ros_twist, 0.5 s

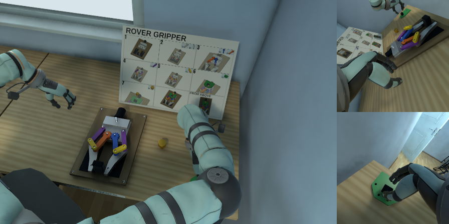R 490 -310 45, 17 -31 -94, -89 -46 -1, 32, tips 13 17 104, 18 62 105, 3 61 105. L 380 217 106, 0 0 -100, -65 76 0, 24, tips 12 -21 104, 18 -58 105, 3 -57 105. Base. Camera 132 -392 785, 52 35 -78, 60 -80 4

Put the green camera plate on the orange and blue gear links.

right_twist: {linear: {x: 0.000, y: -0.001, z: -0.040}, angular: {x: -0.01, y: 0.01, z: 0.00}}
right_gripper: {position: 0.032}
right_thumb: {thumb_x: 0.000, thumb_y: 0.000, thumb_z: 0.000}
right_index: {index_x: 0.000, index_y: 0.000, index_z: 0.000}
right_middle: {middle_x: 0.000, middle_y: 0.000, middle_z: 0.000}
left_twist: {linear: {x: -0.001, y: 0.000, z: 0.000}, angular: {x: 0.00, y: 0.00, z: 0.00}}
left_gripper: {position: 0.024}
left_thumb: {thumb_x: 0.000, thumb_y: 0.000, thumb_z: 0.000}
left_index: {index_x: 0.000, index_y: 0.000, index_z: 0.000}
left_middle: {middle_x: 0.000, middle_y: 0.000, middle_z: 0.000}
cmd_vel: {linear: {x: 0.000, y: 0.000}, angular: {z: 0.000}}
